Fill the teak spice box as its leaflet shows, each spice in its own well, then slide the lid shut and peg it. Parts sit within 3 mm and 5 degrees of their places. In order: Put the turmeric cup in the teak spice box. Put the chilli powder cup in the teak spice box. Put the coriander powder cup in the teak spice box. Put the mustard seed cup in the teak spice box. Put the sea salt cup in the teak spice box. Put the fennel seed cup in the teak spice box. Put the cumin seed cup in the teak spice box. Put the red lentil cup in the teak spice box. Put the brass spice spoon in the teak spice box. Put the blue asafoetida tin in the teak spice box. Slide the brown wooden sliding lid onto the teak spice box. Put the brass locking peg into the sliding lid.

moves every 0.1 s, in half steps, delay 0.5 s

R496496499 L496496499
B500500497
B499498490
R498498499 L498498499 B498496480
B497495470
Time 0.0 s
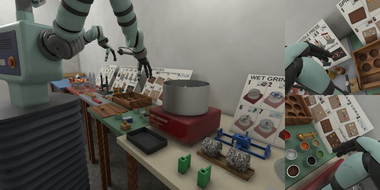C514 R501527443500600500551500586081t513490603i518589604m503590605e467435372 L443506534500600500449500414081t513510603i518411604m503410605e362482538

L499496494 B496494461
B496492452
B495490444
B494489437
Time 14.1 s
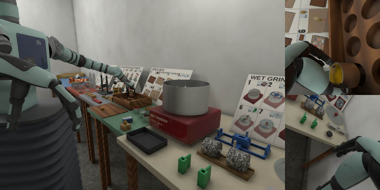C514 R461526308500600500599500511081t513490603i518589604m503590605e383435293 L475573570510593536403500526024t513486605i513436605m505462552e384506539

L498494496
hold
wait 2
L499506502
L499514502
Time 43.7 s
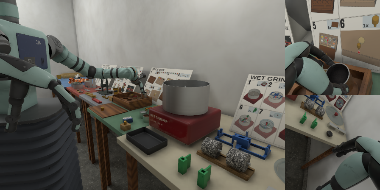C514 R461527308500600500599500511081t513490603i518589604m503590605e383435293 L501569534537593497495499400025t513487604i513437605m506462552e408526522

hold
L500506500
L501514498
L500516500
L498516499
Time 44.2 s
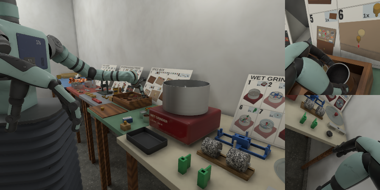C514 R461527308500600500599500511081t513490603i518589604m503590605e383435293 L500573535537593498495500400025t513487604i513437605m506462552e409528521

L497518500
L497520500
L498512499
hold
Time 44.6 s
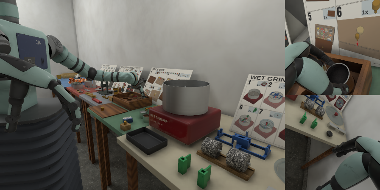C514 R461527308500600500599500511081t513490603i518589604m503590605e383435293 L501576534537593498495500400025t513487604i513437605m506462552e409529520

hold
Lt501485497i501515497
Lt500495499i500505499
Lt500501500i500499500
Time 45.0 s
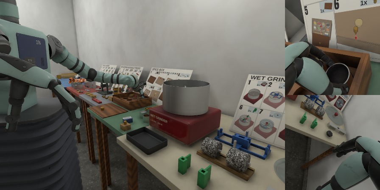C514 R461527308500600500599500511081t513490603i518589604m503590605e383435293 L501580534537593498495500400025t513487604i513437605m506462552e409530519

Lt500501500
Lt500502500i500499500
Lt500502500i500498500
Lt500505500i500494500m500500502
Lt500504500m500501505
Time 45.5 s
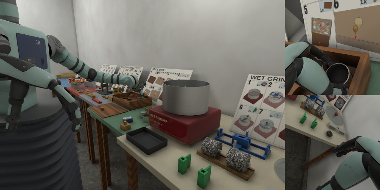C514 R461527308500600500599500511081t513490603i518589604m503590605e383435293 L501581534537593498495500400029t513489604i513434605m506462552e409530519

Lt500502500i500497500
Lm500500505
L497492500m500500505e501494506
L497474500e500488510
L500452497500502500500m500501503e499486512
L498440486500506503500e499484512
L497444473501512506500t500502500i500497500
